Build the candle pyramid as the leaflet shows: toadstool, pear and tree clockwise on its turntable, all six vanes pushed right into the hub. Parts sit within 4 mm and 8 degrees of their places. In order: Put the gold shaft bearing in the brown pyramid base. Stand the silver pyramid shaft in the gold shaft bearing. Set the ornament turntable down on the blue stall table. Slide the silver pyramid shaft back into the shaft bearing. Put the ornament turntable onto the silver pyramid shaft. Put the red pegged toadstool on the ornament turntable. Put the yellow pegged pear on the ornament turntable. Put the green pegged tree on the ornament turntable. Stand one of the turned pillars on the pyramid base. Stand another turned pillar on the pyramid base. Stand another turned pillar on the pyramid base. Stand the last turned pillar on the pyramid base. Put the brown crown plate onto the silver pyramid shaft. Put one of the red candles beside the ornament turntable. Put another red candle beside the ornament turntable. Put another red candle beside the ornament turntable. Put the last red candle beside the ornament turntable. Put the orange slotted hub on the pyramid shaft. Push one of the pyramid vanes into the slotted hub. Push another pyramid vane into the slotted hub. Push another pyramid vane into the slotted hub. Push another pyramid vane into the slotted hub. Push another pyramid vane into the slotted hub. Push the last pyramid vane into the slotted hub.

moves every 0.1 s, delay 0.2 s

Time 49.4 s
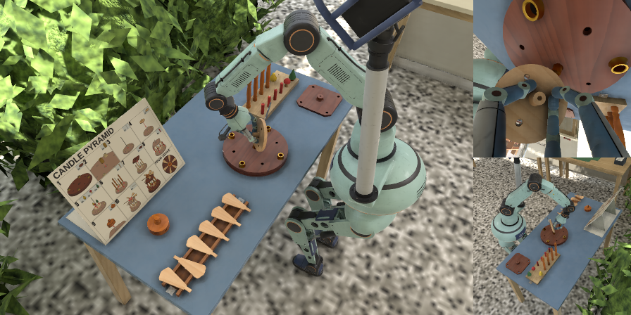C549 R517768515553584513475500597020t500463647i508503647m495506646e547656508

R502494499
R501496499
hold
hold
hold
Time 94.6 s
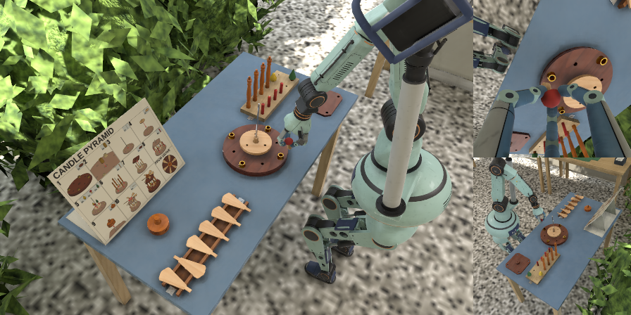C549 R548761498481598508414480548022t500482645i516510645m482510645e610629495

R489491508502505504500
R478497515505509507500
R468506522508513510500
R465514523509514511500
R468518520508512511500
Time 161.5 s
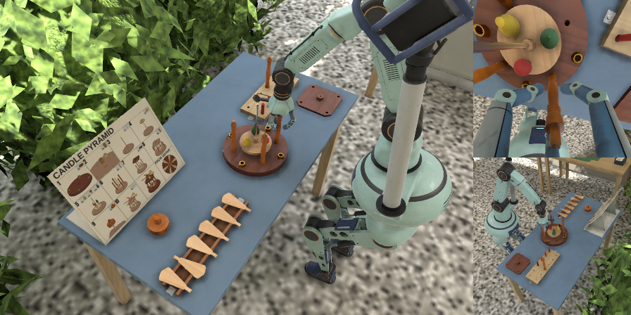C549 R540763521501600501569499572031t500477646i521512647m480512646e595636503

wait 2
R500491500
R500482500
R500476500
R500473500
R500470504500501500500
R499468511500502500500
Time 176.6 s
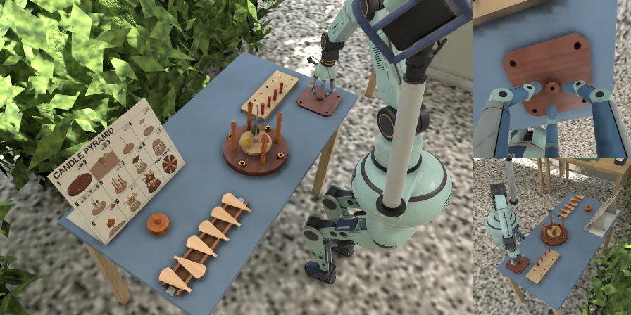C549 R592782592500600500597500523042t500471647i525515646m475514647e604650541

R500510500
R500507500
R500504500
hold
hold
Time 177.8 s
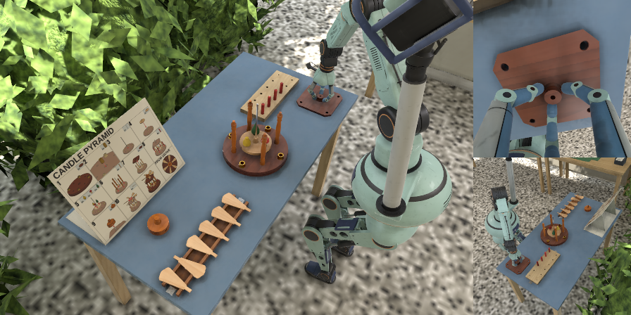C549 R592788592500600500597500523032t500477647i522513646m479512647e603653544

Rt500501499i496497500m501500499
Rt500502499i500499500m503499499
Rt500510496i490494495m513493494
Rt500517493i483490490m521488489
R500497500t500517492i481489489m521488488
R500490500m520488488
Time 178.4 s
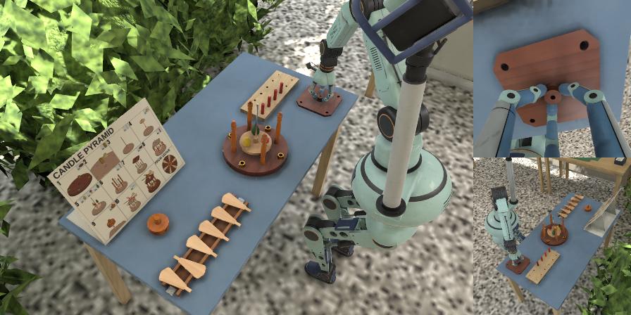C549 R592788592500600500597500523024t500482647i518510647m483510647e603653544

R501486500t500516492i480489488m521487487
R501485500t500515492i480491489m519487488
R500487500t500516492i479490488m520487487
Rt500518490i477489486m523485485
Rt500519489i475487484m526484483
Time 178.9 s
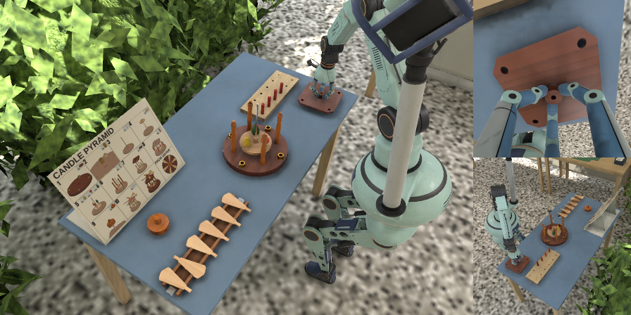C549 R593782592500600501597500523021t500484646i518510646m484510647e605649540

Rt500520489i474486483m527484482
hold
hold
R498489497500497500500
R495478492500494501500
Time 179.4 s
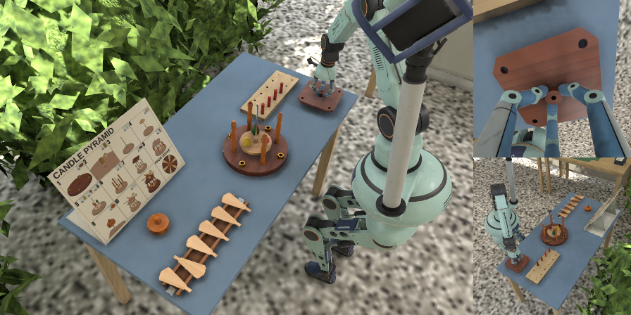C549 R592781592500600500597500523021t500484646i517510646m484510647e605649540

R489468483500488501500
R481461475500482500500
R474459469500478499500
R470459464500476499500i473487483
R467460461499476500500
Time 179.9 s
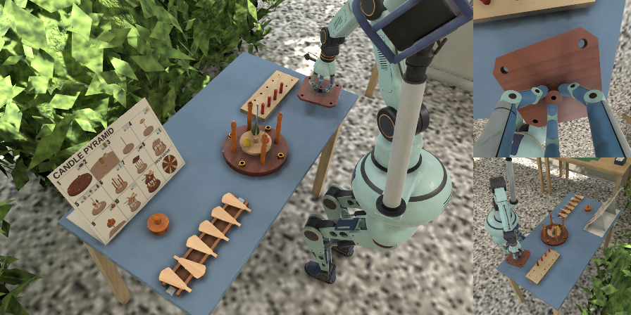C549 R586766583499600501590501543021t500484646i517510646m484510647e606639524

R466462461499476500500
R465465461499477500500
R462465460499477500500
R461467460499478500500
R461468460499478500500
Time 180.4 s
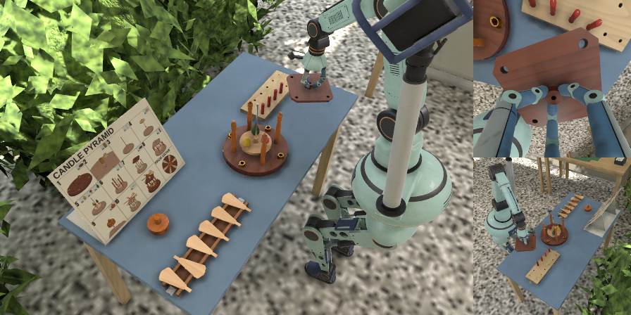C549 R569746562499600501563500578021t500484646i517510646m484510647e611630504

R460469461499478500500
R459469461499478500500
R458471461499478500500
R456473461499478500500
R454475461499477500500
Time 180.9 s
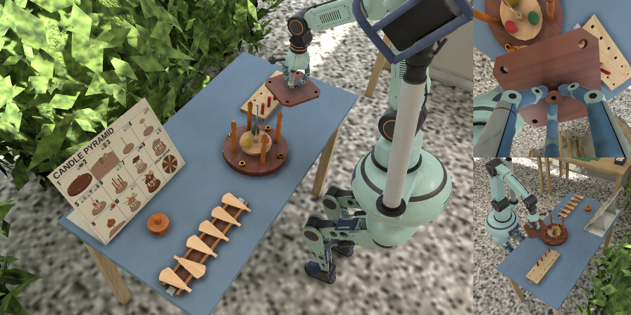C549 R548729540500600501526499597021t500484646i517510646m484510647e614629497

R453478462499477500500
R455487465499479500500
R459497470499481500500
R472507480499487501500i473488483
R486514490499494501500
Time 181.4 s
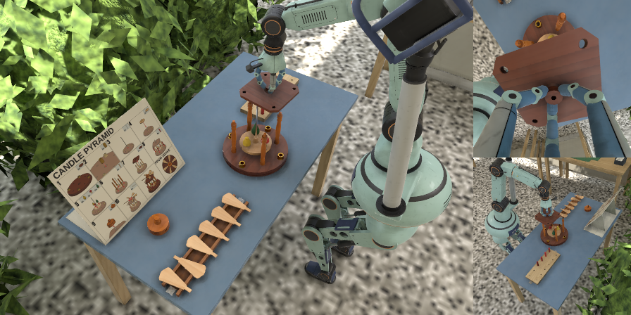C549 R525719519501600501485499599021t500484646i517510646m484510647e604632498

R495513497
R499508500
R500503500
hold
hold
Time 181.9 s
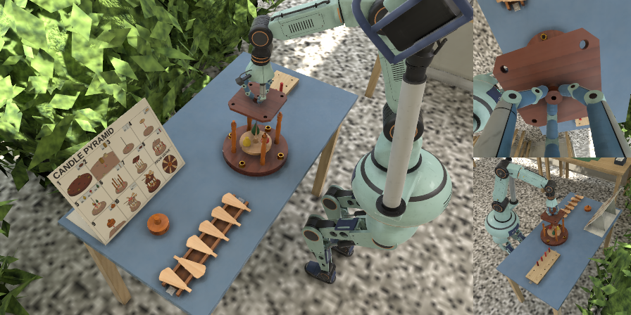C549 R519724515500600500477500597021t500484646i517511646m484509647e600633499

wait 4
R500501500501499500500
R500503500501498499500
R500504500
R500505500
R500506500
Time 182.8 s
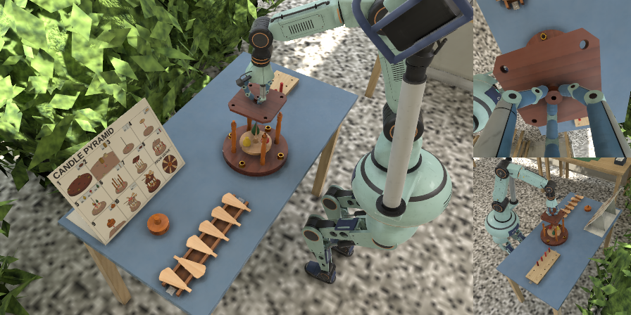C549 R519725515501600501475500597021t500484646i517511646m484509647e599633499

R500509500
R501513499
R501517499
R501519499t500519490i472487482m528485481
R502519499
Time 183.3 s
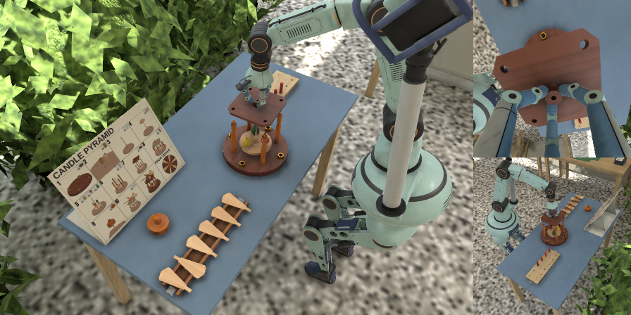C549 R519731515501600501475500597021t500484646i517511646m484509647e597634499

R501515499501500501500
R500509500
R500504500500500500500
R500502500
hold
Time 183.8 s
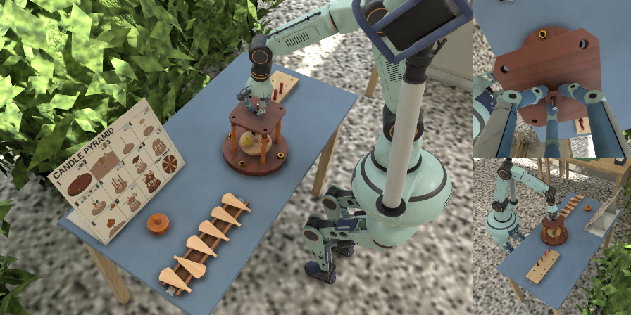C549 R520739515501600501475499597021t500484646i517511646m484510647e595635500

hold
hold
R500501500
R501503500
R501504500
R500504500
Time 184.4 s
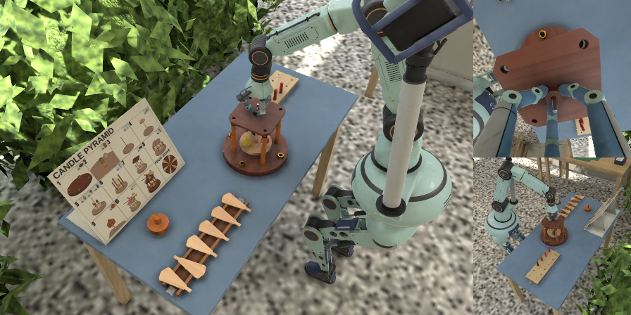C549 R520740515501600501475499597021t500484646i517511646m484510647e595636500

R500505500
R500506500
R500506500
R500505500
hold
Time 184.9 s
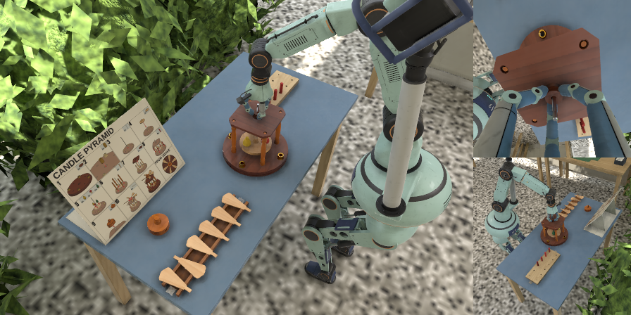C549 R520743515501600501475499597021t500484646i517511646m484510647e593636500

R500501500
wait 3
R500501500t500509496i485493493m515492493
Rt500501500i499500500m501500500
Rt500498500i502501500m498501500
Rt500496500i503502500m497502500
Rt500489500i508505500m492504499
Rt500488500i509505500m492505499
Rt500492500i505502500m495503499
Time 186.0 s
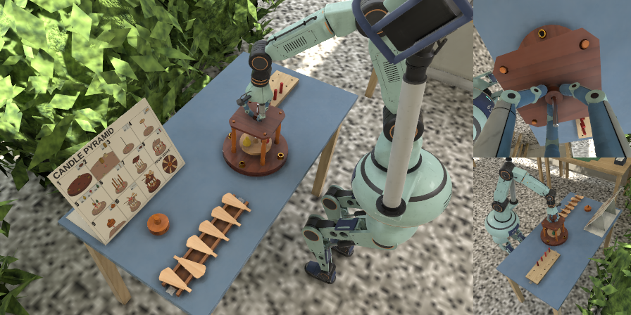C549 R520744515501600501475499597027t500481646i520512646m481511647e593637500

Ri501500500m498501500
hold
Ri499499500
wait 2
R500490500
R500481500
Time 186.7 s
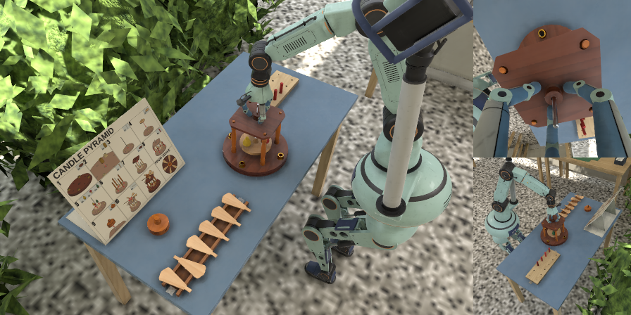C549 R520744515501600501475499597043t500471646i525515646m475515646e593637500

R501475500
R501472502
R505471514
R511476528500502500500
R513494542501507500500
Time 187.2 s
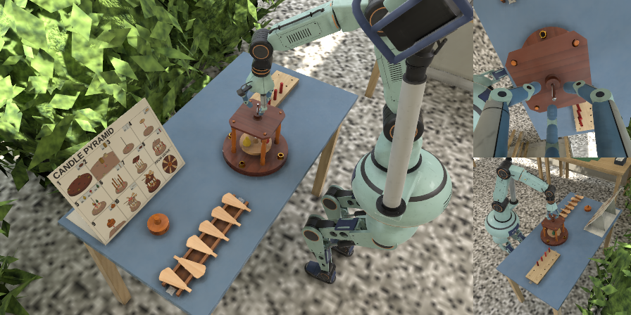C549 R521731517500600501475499597043t500471646i525515646m475515646e599634499

R512513550503512500500
R510527553504518500500
R508534551506525500500
R507538548508534499500
R504540543509540498500
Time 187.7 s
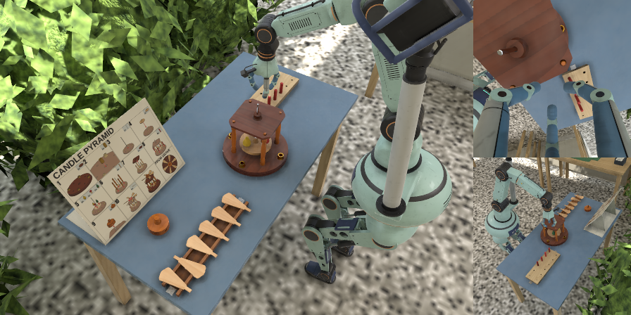C549 R526738543501600506503494600043t500471646i525515646m475515646e596636506

R502540537509543497500
R501538530509544496500
R500537523508543495500
R499536517507538495500
R499530510505526496500
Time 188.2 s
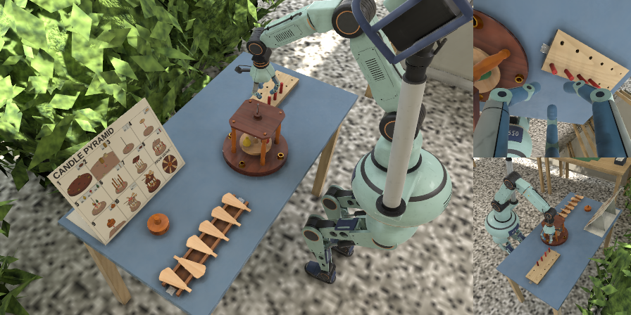C549 R527758562517598514571478567043t500471646i525515646m475515646e580650517

R500522504503514498500
R500514500
R500508500
R500503500500500500500
hold
